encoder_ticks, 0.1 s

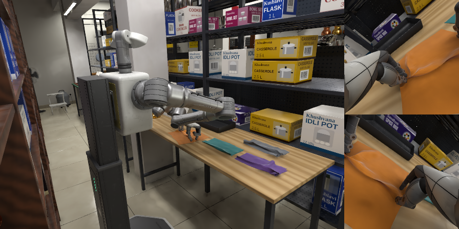R joints 70 22 -101 117 27 -94 125, 503 53 16, 2 0 -100, 99 -10 2, 12, tips 15 30 134, 17 70 135, 7 47 80, -11 43 71. L joints 46 69 -84 129 14 -63 91, 532 251 25, 0 0 -100, -100 6 0, 0, tips 17 -44 135, 25 -58 137, 7 -48 68, -11 -46 60. Torso joints 728. Base. Camera -341 -1040 597, 51 81 -28, 84 -54 -6
2845,2300,902,3377,2359,978,3470,12,15,30,134,17,70,135,7,47,80,-11,43,71,2566,2833,1097,3513,2208,1335,3080,0,17,-44,135,25,-58,137,7,-48,68,-11,-46,60,728,0,0,2048

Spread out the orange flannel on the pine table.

2842,2296,898,3376,2354,972,3475,8,15,32,135,17,65,135,7,47,80,-11,43,71,2567,2833,1097,3512,2209,1336,3079,0,19,-61,129,20,-38,129,7,-48,67,-11,-45,61,728,0,0,2048
